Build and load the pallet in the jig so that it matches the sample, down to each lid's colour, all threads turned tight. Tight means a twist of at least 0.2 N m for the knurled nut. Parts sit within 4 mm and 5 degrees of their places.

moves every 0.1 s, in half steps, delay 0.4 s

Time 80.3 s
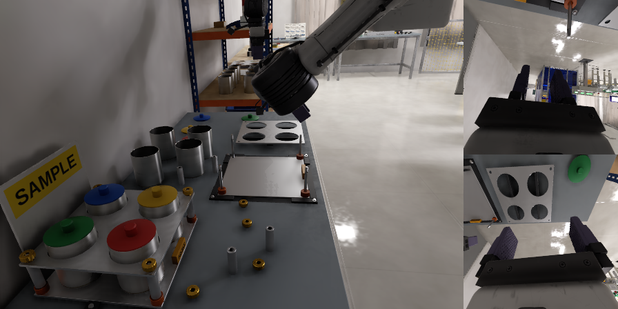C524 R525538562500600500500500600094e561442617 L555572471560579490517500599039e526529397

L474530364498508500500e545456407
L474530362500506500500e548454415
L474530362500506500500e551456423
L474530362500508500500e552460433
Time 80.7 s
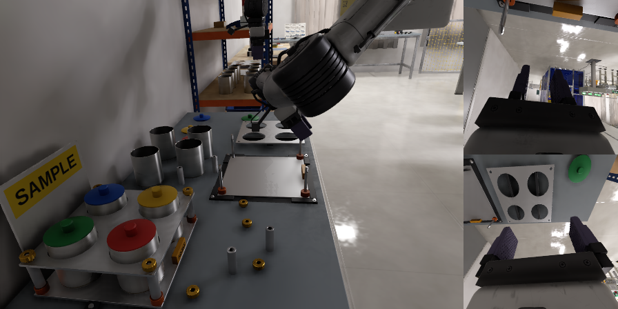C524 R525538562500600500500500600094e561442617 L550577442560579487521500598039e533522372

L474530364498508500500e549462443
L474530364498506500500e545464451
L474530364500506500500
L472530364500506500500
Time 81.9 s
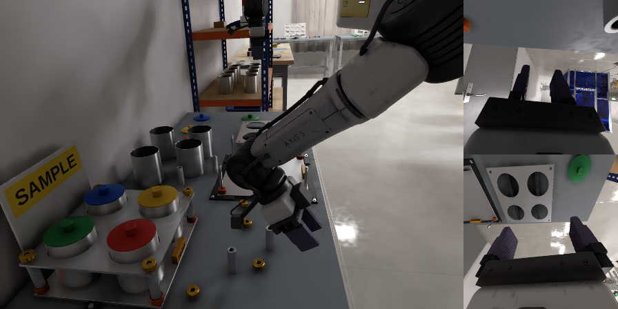C524 R525538562500600500500500600094e561442617 L533595356558579479535499594039e559503339

L485516433
L488510459
L492506485
L498502496500502500500
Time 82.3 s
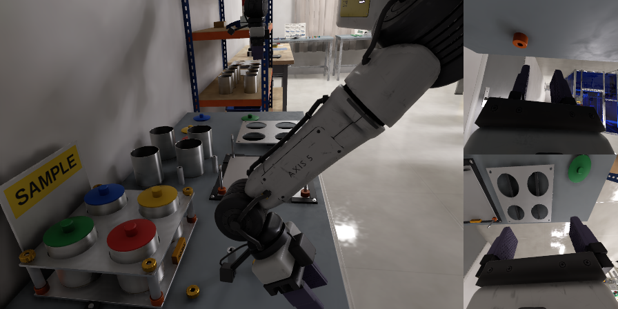C524 R525538562500600500500500600094e561442617 L529601330558578477538499592039e558504340

L500502502
hold
hold
hold
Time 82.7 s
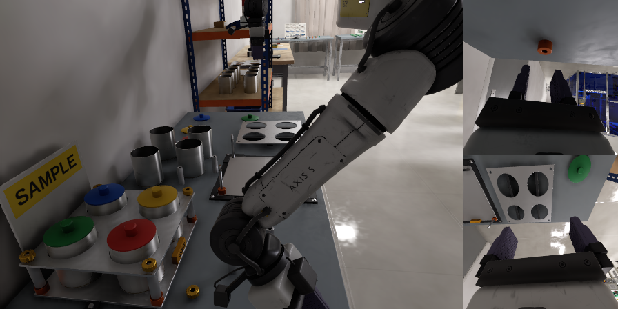C524 R525538562500600500500500600094e561442617 L527603322557579476540500592039e556507342

hold
L500508500
L498518500
L498534502
L500544502
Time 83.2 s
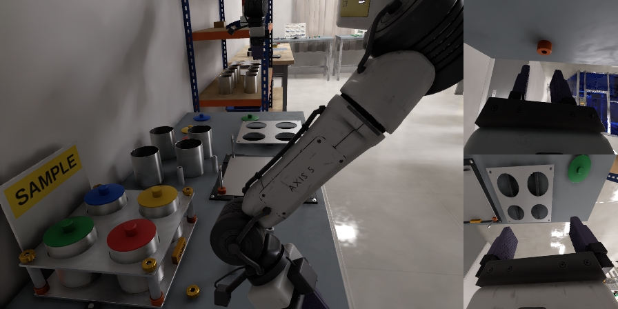C524 R525538562500600500500500600094e561442617 L527603323556579475540500592039e556507342

L500540502
L500526500
L498512498
L500504500
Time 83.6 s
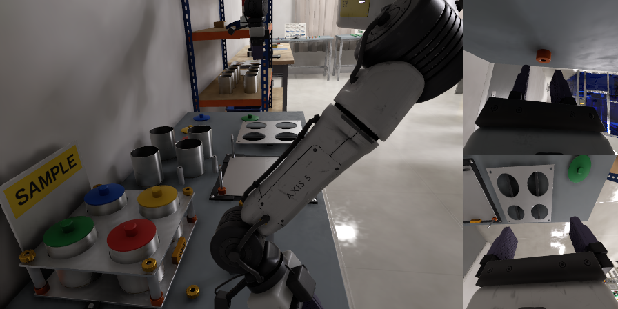C524 R525538562500600500500500600094e561442617 L527608323557579475540500592039e555510344

hold
L500500500
L500500498500500500476
L500500500
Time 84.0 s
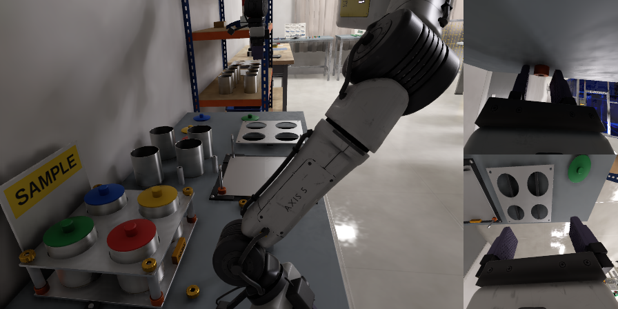C524 R525538562500600500500500600094e561442617 L527613323557579475540500592039e553515348

hold
hold
hold
hold
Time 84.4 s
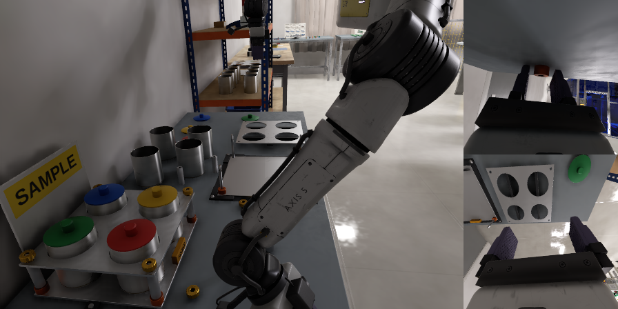C524 R525538562500600500500500600094e561442617 L527613323557579475540500592039e553515348

L500498500
L500486500
L498470502e504468480
L497442510500496500500
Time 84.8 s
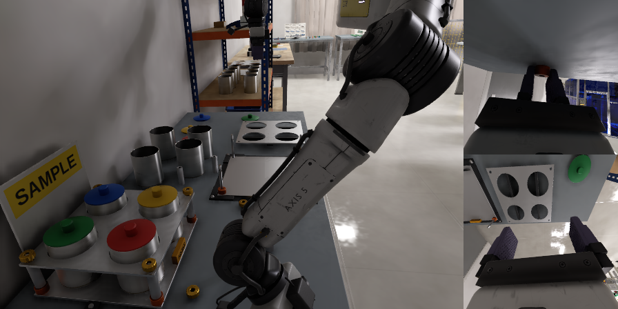C524 R525538562500600500500500600094e561442617 L527613323557579475540500592023e553515348

L495422529500490500500
L491424567500478500500
L485444608500466500500
L478466639502458498500
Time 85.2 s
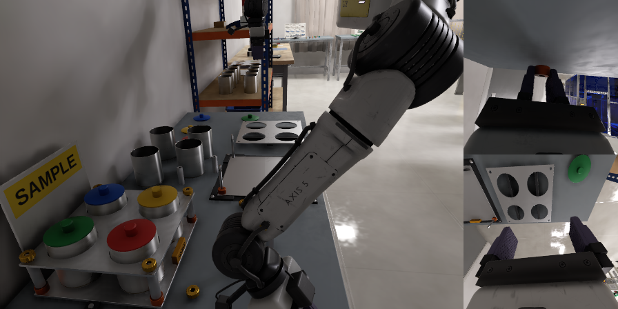C524 R525538562500600500500500600094e561442617 L527608323556579475540500592023e554512346

L477482649502454498500e474506517
L477492649502452498500e470512523
L475494649500452500500e470518525
L475494651500452500500e474520525
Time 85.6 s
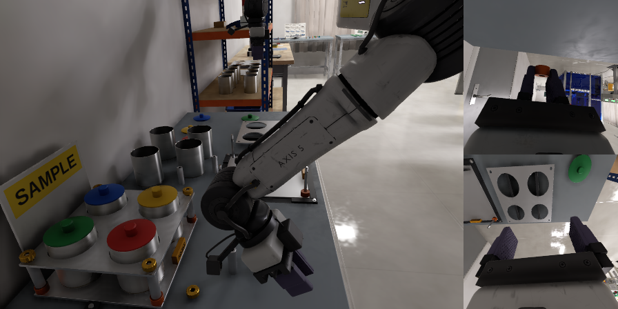C524 R525538562500600500500500600094e561442617 L524594343560579488520501598023e556503340

L475492653502452500500e473522527
L475492651502452500500
L473492651502452500500
L473494651502454500500
